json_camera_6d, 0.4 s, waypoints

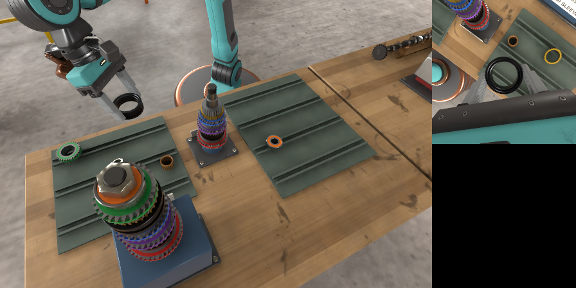R -205 -92 533, 33 62 71, -28 78 -56, 66. Camera 559, 1 -58 -82
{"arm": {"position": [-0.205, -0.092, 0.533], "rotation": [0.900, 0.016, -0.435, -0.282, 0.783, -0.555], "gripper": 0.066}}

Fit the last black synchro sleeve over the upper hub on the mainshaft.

{"arm": {"position": [-0.044, -0.143, 0.469], "rotation": [0.905, 0.002, -0.425, -0.263, 0.788, -0.556], "gripper": 0.058}}
